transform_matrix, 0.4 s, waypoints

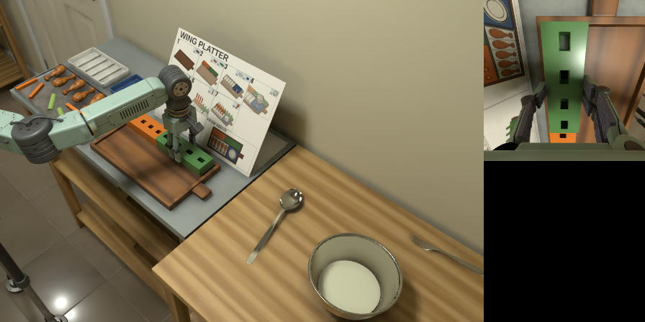R 632 -484 54, 0 0 -100, -100 0 0, 59. Base. Camera 29 -1244 1035, 51 45 -74, 66 -75 0
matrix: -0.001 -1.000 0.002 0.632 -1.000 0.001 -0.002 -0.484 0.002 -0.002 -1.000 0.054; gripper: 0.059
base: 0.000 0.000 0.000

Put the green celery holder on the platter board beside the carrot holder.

matrix: -0.011 -1.000 0.004 0.634 -1.000 0.011 -0.002 -0.483 0.001 -0.004 -1.000 0.048; gripper: 0.049
